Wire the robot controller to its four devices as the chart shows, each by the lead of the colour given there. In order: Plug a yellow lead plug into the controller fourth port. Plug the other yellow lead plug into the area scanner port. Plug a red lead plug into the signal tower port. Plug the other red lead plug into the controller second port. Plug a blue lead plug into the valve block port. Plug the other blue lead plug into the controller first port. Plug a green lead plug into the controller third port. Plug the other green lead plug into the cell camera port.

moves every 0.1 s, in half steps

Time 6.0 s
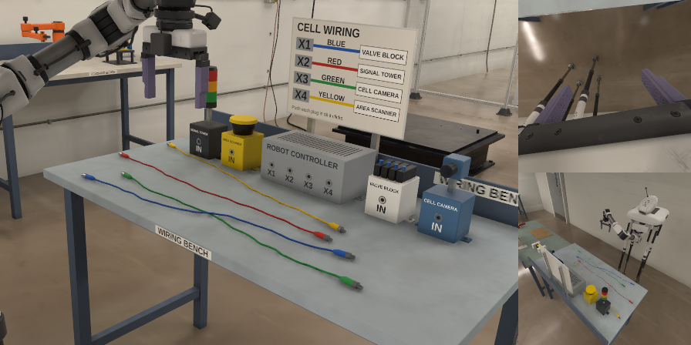C519 R467553500501600500584500446110e421525572

hold
B503498500
B510493500
B519486500
B528479500
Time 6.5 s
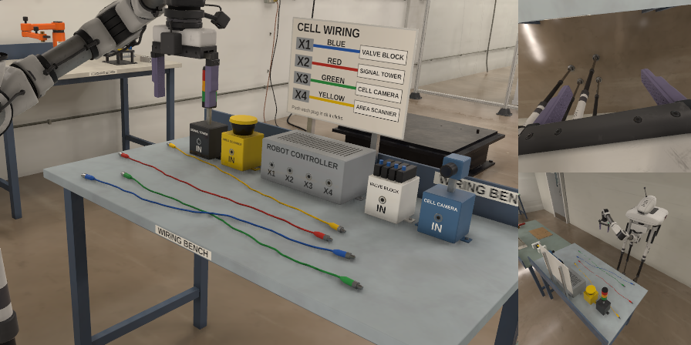C519 R473552502501600500584500446110e425525574

B536473500
B543468500
B548465500
B551462500
B552461500
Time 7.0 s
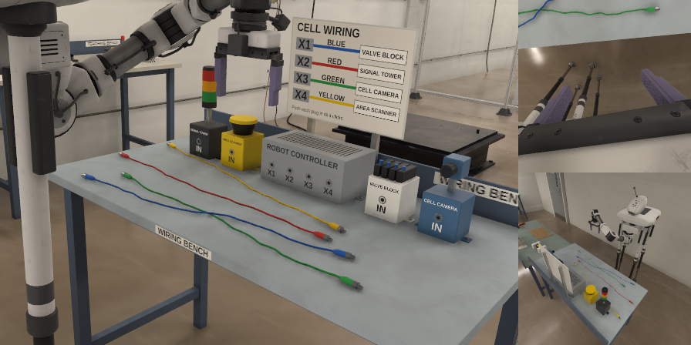C519 R503552514501600500584500446110e453525585

B551462500
B548465500
B544468500
B538472500
B531477500
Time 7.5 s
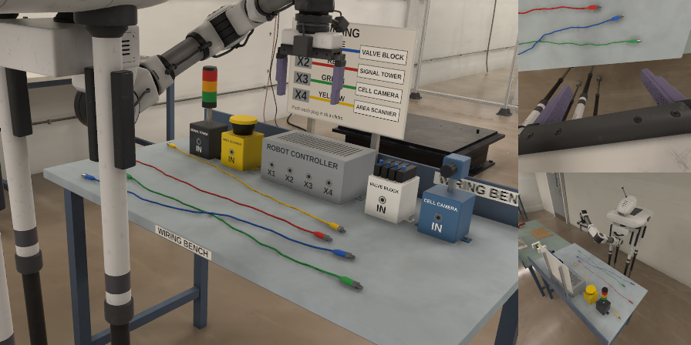C519 R531553525500600500584500446110e483525596

B522483500
B513490500
hold
hold
B500500500
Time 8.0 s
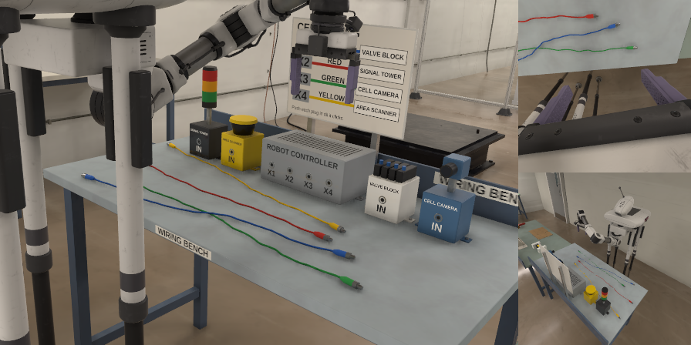C519 R536552526501600500584500446110e490525599

R499500498
R500504494496498501500
R495506485490496503500e499502503
R490506474487494506500e497500503
R487506464482492508500e499500503
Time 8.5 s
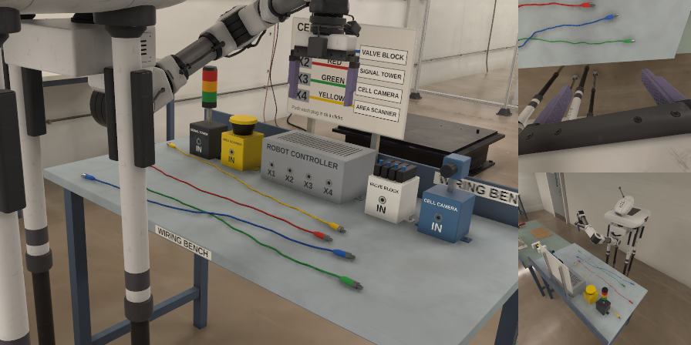C519 R535554522497600493586499449110e490525599

R486508454476488510500e497504505
R481506447473484513500e495504506
R476502438468482518500e495504506
R473496429463478522500e496504508
R472490423460472527500e495506510
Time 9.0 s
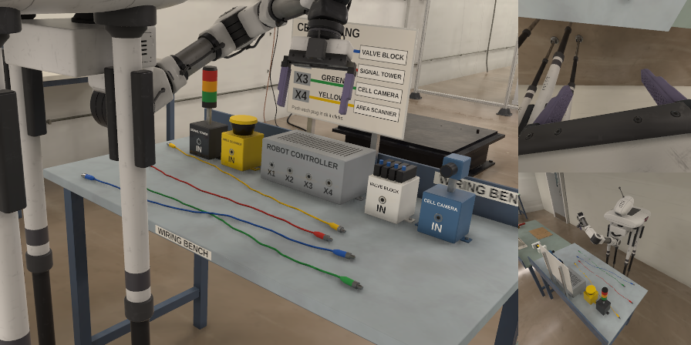C519 R529554505486592463594501465110e489526600

R471480421458466534500e495508510
R475468420454462540500e493508511
R481456418454458546500e492508513
R490446421454454554500e492508513
R505436429452450561500e492510513
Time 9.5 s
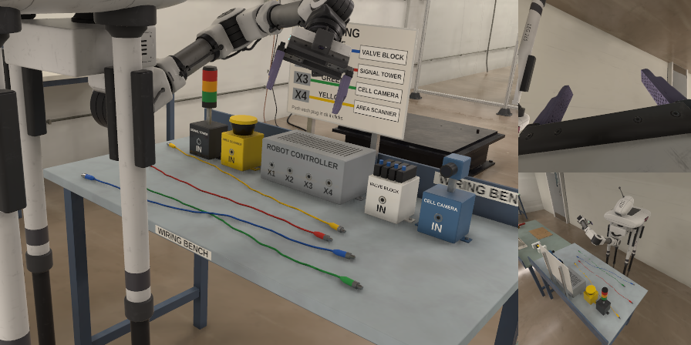C519 R524543484476559423594535497110e488527603

R521430439452446567500e490512516
R539428452454442575500e490512516
R559432469457440583500e490512516
R579442486456440587500e488512516
R597458503457438591500e490512514
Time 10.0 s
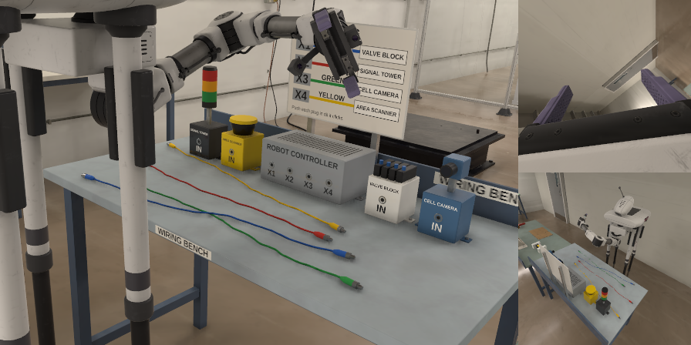C519 R538526474501510401540591510110e485529606

R612482522458436595500e488512514
R618508541460436599500
R616534556462436600500
R610562570464434599500
R595590581467434596500
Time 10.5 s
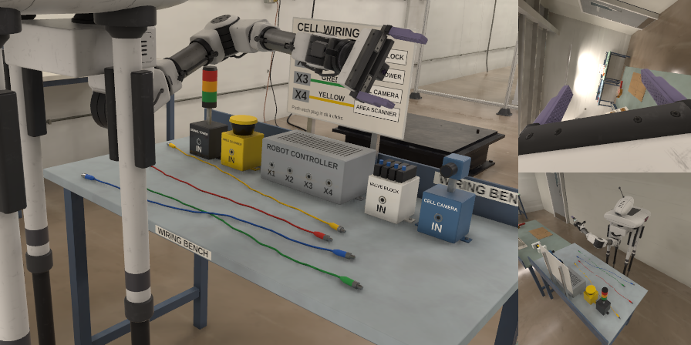C519 R569534488556504417454584473110e482532610

R574614590469434596500e488510514
R551630597473434594500e489510512
R526642597478436591500e490506509
R500640594482438583500
R479624593489442573500e487506511
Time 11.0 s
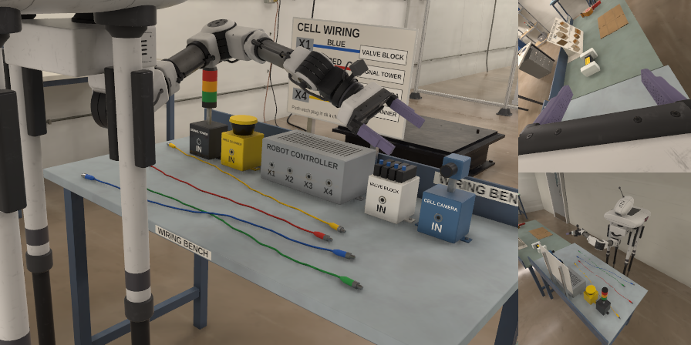C519 R577569513575547454439523424110e479535613

R469596589496448560500e485510513
R464570585500456548500e484514516
R461550577502464541500e484516516
R458538568505470536500e486518515
R456532560506474534500e487514512
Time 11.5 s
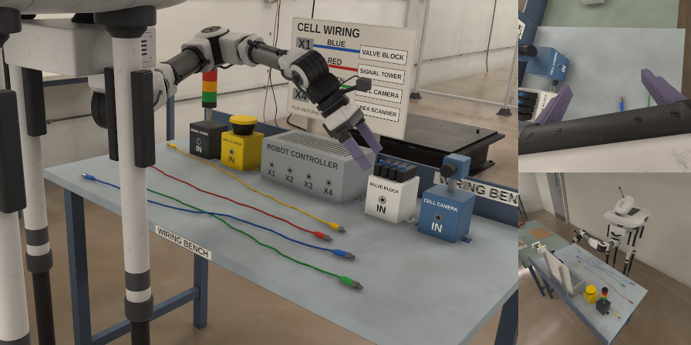C519 R567586534561577480466503406110e474540617

R457528549505478530500e488510510
R459522542504482526500e490514509
R463516535503486522500e490514509
R469512527503490518500e493504504
R477508520502494514500e495504504
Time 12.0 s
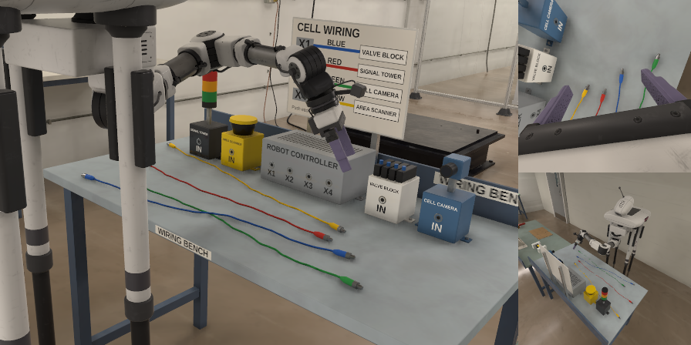C519 R556591544546588490479500402110e471543620

R483504514501496510500e495504504
R492504507e500504500
R498502501501498502500
R500500500
hold
hold
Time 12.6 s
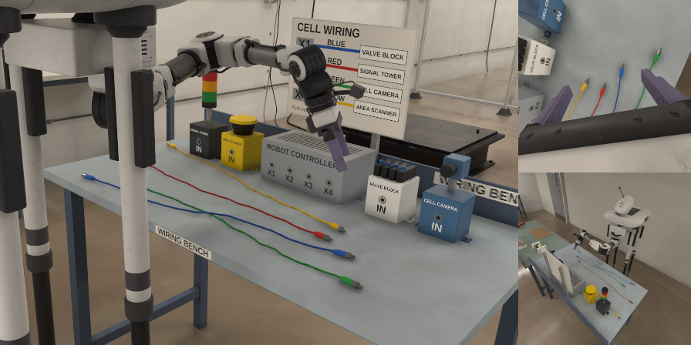C519 R555592546543590492481500402110e471543620

R502518512500510500460
R503538524500522500460
R504552534500528500460
R506556540499532498460e469548520
R505560542499534498460
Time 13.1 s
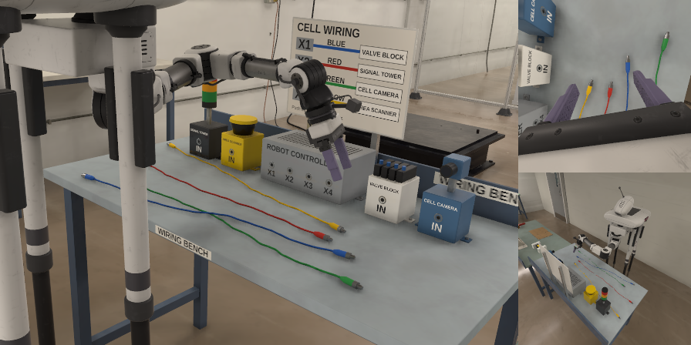C519 R556602553540590483462500407080e465553625

R503562543500534500460
R503564543500534500467
R505562542500534500500
R505562542500534500500e481546506
R504558541499532498500e486540502
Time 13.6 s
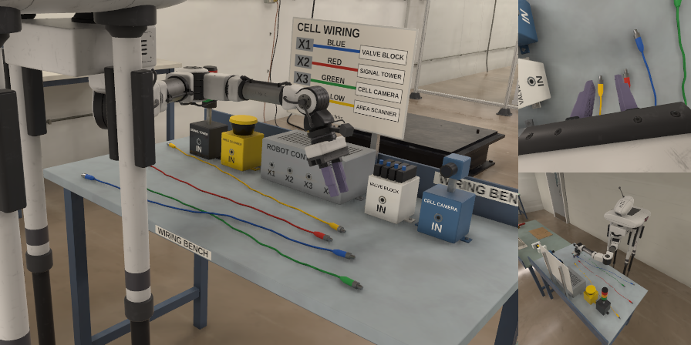C519 R557619564533590471434500425033e459568628

R503552537500528500500e490534501
R501544531500524500500e494526500
R501526516502514499500e499518498
Re498504501
R500498500500500500500
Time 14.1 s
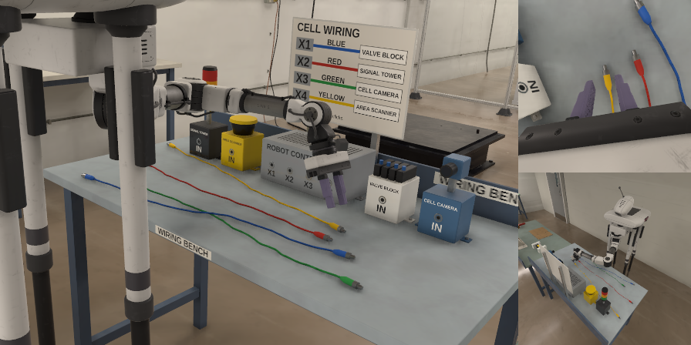C519 R557629571527590466422500437033e457574628

R500498500
R500500500500500500500
R499504498
R501522496
R503542495
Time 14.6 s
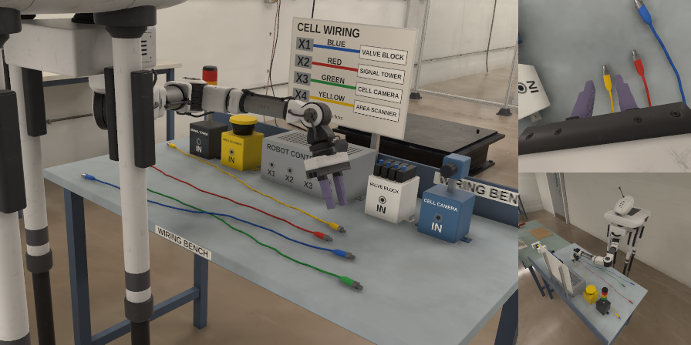C519 R557630570527590466422500437033e458575627

R503550495
R501548497
R502540499e501514497
R500530500
R500516500
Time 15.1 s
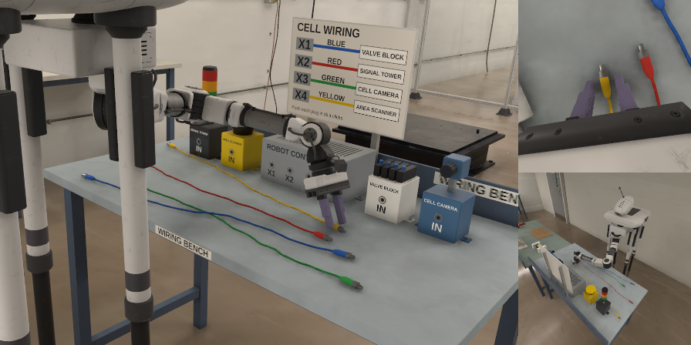C519 R558642570527590466422500437033e458581626

R500506500
hold
hold
R500500500500500500468
hold
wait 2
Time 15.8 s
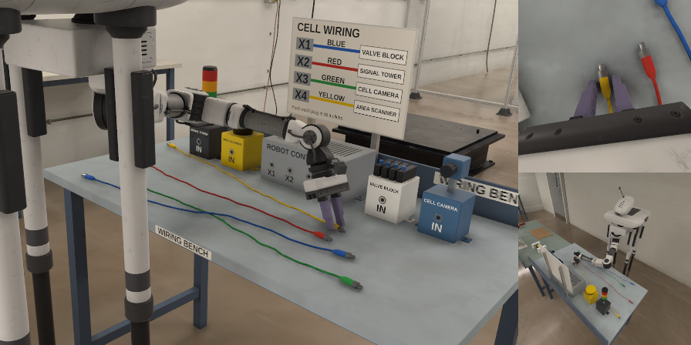C519 R558643570527590466422500437018e458581626

hold
hold
R500496500
R500478500500496500500
R501460502500492500500
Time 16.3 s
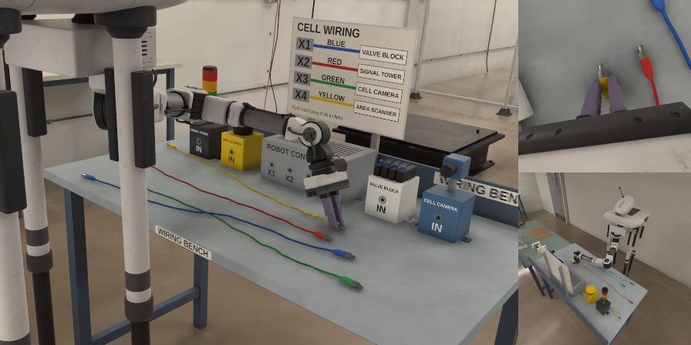C519 R558640570528590467424500436013e458580626

R501456504500480500500
R501462504500470500500
R500464506500466500500e488466508
R499466509500464500500e489468505
R496466514500464500500e487472506
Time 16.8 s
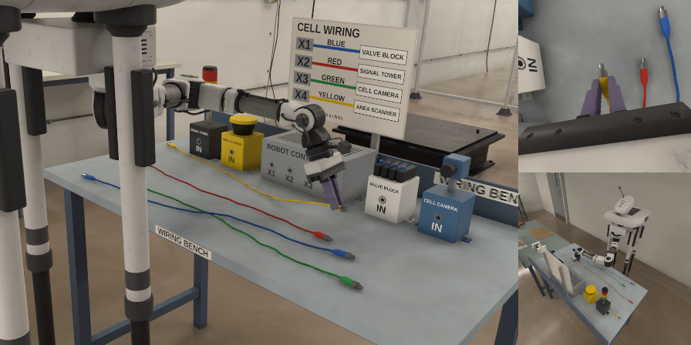C519 R558629571537590476446500416013e456573628

R493468517500464500500
R490472522501464502500
R489474524501464502500
R488480529500464500500
R484486530500464500500
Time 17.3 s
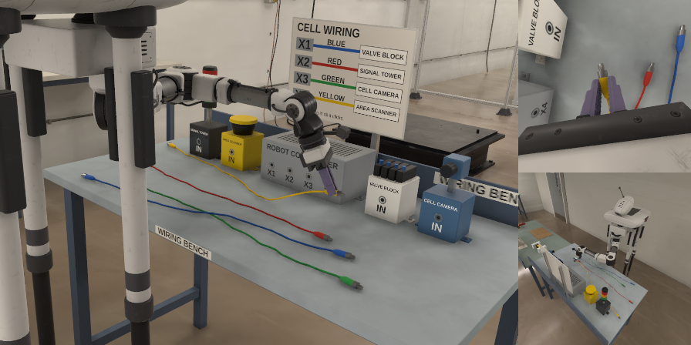C519 R555622578542590490477500403013e451567630

R483490533500464500500
R482492535500464500500e481484506
R482494535500466500500
R482498535501466502500
R482500535501464502500
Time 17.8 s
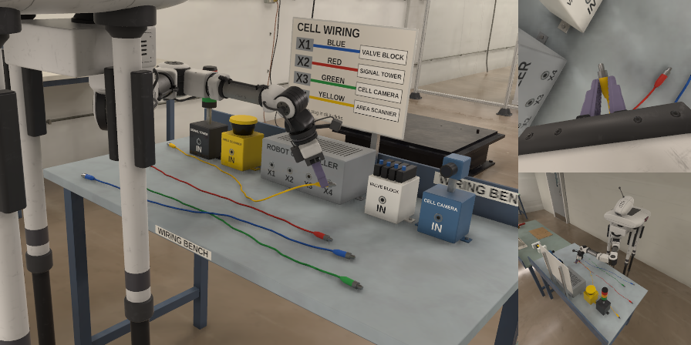C519 R550621588543590505511500401013e446565631

R480500536500464500500
R480502536500464500500
R482504535500464500500
R484506534501464502500e494496502
R486508536501464502500e499494503
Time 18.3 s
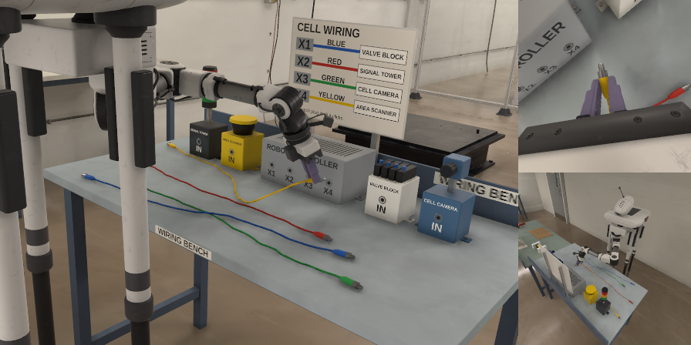C519 R545621598539590519544500410013e442565631

R490512537502464499500e504500501
R494516535502464499500
R498520534500464500500
R503522530500466500500
R508524525500472500500
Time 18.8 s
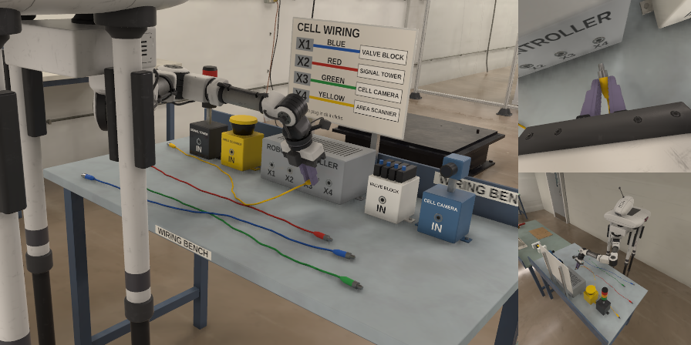C519 R545627607531590531571500430013e445567631

R508524520501480502500
R506516513501490502500
hold
R500500500
hold
R502500499
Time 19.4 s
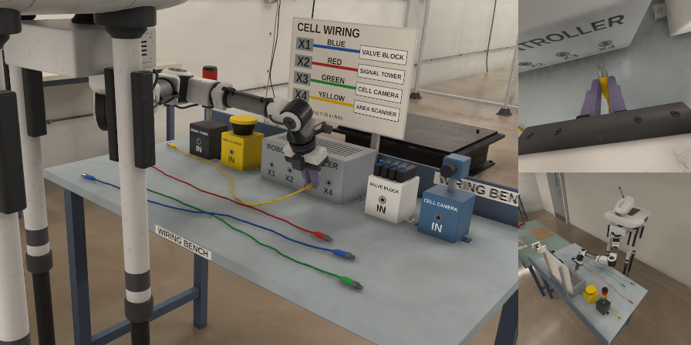C519 R546629609528590533576500434013e447569630

R511502503
R520504504e518498497
R523504505499500498500e516494497
R521502508e515498495
R518502509
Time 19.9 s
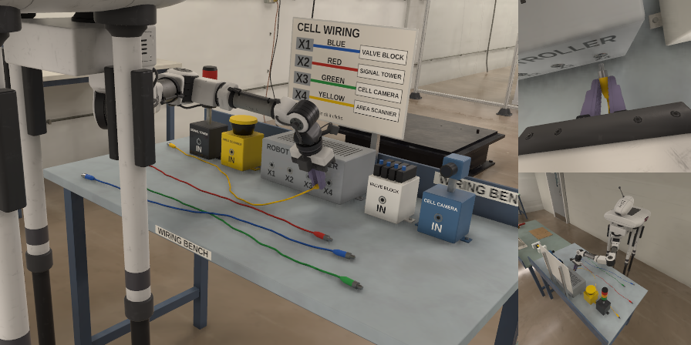C519 R551630610528590533575500434013e451569630

R514500510
R510500512
R507500510
R507500508
R509500510
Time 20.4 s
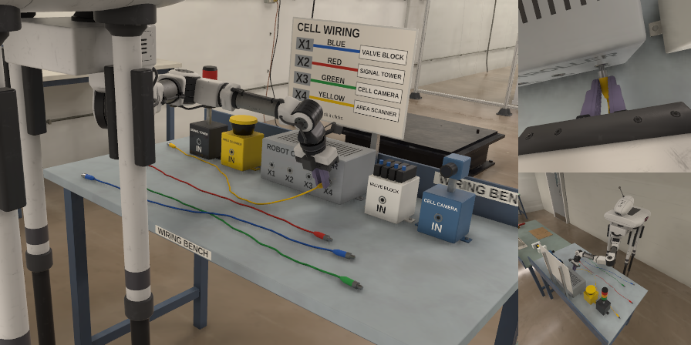C519 R553630613529590532575500434013e452569629

R511498513
R511500513
R511500515
R514500519
hold
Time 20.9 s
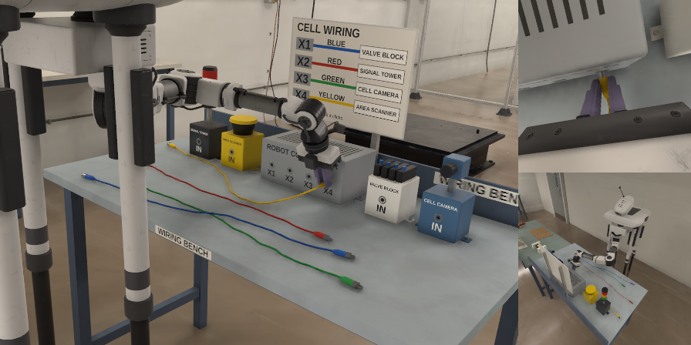C519 R555630614528591531575500434013e453570629

hold
R502500506
R498500501
R497500499
R497498499
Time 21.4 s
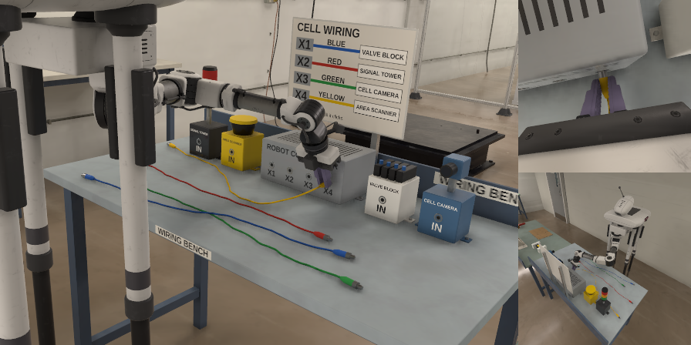C519 R555631614529590533575500434013e453570629

hold
hold
R497498499500498500536
hold
hold
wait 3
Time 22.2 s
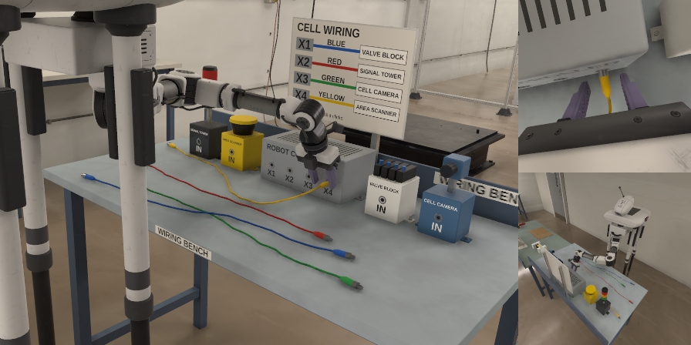C519 R554630614529590533576500435049e453570629

hold
hold
R491494492e500492500
R478484476e492484502
R465472461500498500500e488482502
R455462451500492500500e487478504
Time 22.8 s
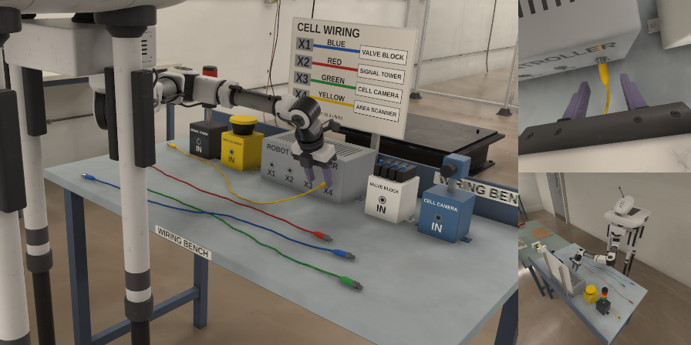C519 R550627609528590533576500435049e451567630

R440462462501488502500e477478505
R421466487501488502500e449486510
R414474519500488500500e421486510
R415490550500486500500e408494506
R422498571498486501500e400496502
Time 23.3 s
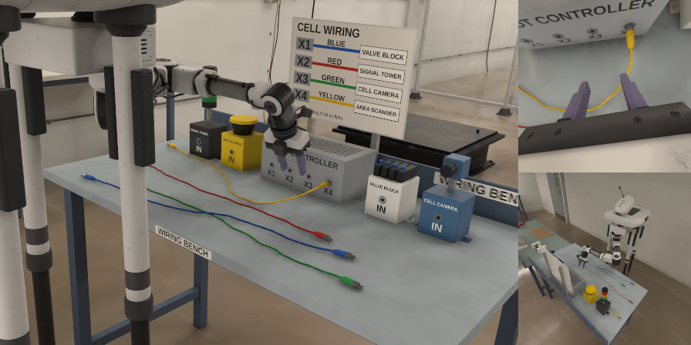C519 R530619610525590537583500445049e435563631

R423500576499486503500e398496496
R423500575501486502500e403494491
R423500575500486500500e403502484
R423500575500486500500e410500480
R423502575500486500500e415500476
